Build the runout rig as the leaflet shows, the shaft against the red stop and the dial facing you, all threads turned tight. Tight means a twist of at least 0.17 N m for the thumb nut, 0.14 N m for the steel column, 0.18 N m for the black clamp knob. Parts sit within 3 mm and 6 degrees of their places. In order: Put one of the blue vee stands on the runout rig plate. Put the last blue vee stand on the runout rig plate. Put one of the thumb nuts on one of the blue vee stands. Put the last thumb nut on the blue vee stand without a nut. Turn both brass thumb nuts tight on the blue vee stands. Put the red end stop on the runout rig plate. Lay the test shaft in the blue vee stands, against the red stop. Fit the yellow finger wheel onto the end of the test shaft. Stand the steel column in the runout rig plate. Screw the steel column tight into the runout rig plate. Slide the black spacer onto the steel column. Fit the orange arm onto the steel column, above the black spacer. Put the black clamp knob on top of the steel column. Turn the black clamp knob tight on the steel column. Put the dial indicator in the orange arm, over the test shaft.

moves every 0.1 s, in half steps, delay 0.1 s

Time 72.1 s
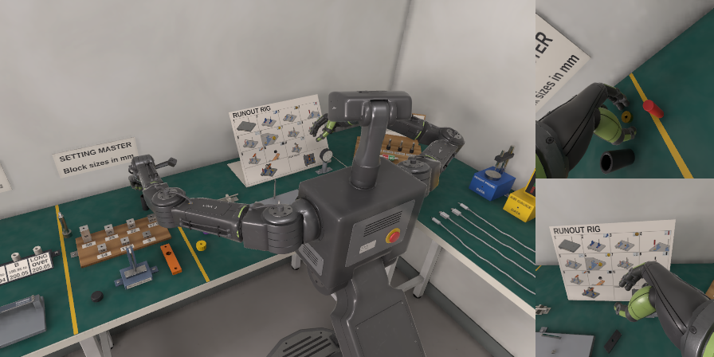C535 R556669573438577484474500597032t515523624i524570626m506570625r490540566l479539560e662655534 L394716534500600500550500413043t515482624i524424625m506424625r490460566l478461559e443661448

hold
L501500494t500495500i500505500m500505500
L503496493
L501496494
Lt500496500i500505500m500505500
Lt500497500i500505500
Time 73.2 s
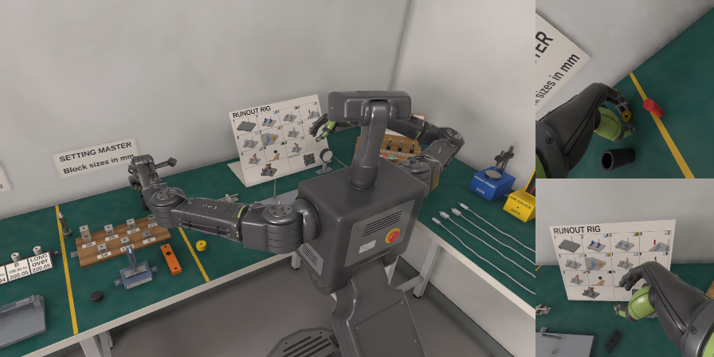C535 R555669573438577484474500597032t515523624i524570626m506570625r490540566l479539560e662655533 L394716534500600500550500413023t515473624i524436625m506436625r490460566l478461559e443660447

Lt500496500i500505500m500505500
Lt500499500i500501500m500501500
Lt500493498i499503499m500502499r500500499
Lt501487497i499505498m500504498r500500497l501499498
L502494499t501485495i499507497m500506497
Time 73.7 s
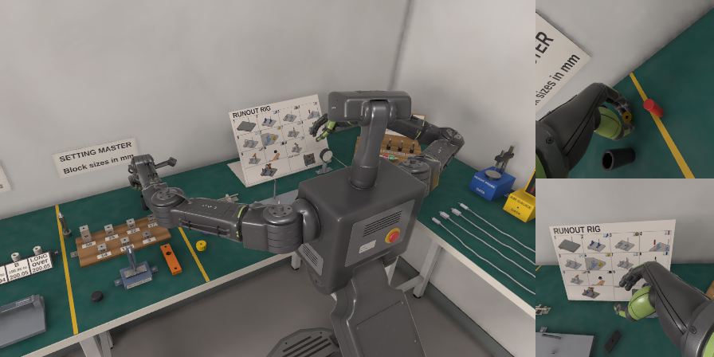C535 R555669573438577484474500597032t515523624i524570626m506570625r490540566l479539560e662655533 L394716534500600500550500413018t515472625i524439626m506439626r490460566l478461559e443660447

L503484498t501486496r500500497l501499497
L508458497500502500500t501485496i498508498m499508497r500500497
L514432496500506500500l500500498
L529414493501510502500r500500497l500500498
L542406491500514500500e488456472
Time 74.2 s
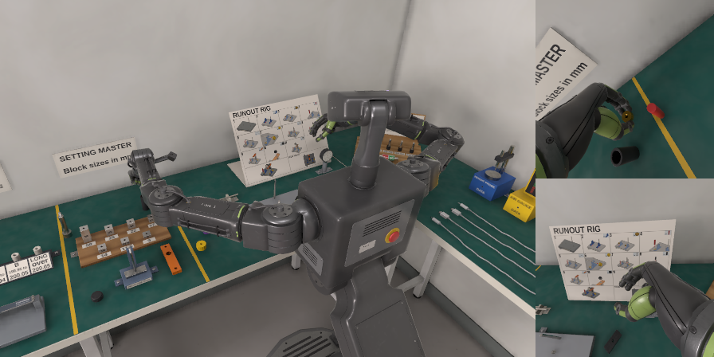C535 R555669573438577484474500597032t515523624i524570626m506570625r490540566l479539560e662655533 L396708534500600500548500412016t515470624i524439626m506439625r490460561l479460556e442657445

L549406491500518500500r500500497l500499498
L552410492500518500500
L563420490499518498500r500499498l500499498
L576432488499520498500
L588452485500520500500
